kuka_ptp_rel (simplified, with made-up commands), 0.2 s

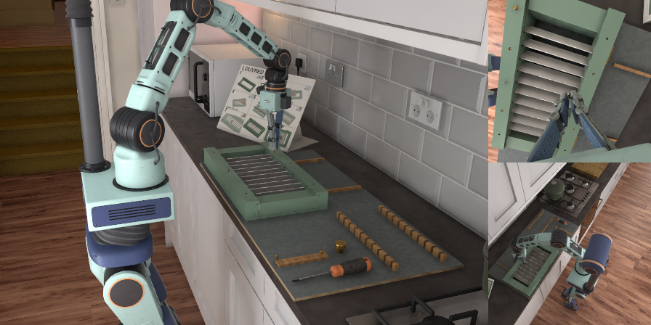R joints -31 29 -11 96 6 56 -103, 498 196 132, -1 -2 -100, 85 53 -1, 7. Torso joints 423. Base. Camera -135 -1335 712, 30 88 -36, 95 -32 1

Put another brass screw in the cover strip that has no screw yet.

PTP_REL {A1 -0.71, A2 5.59, A3 4.24, A4 -9.93, A5 -1.65, A6 4.22, A7 -6.00}
GRIP(0.2)
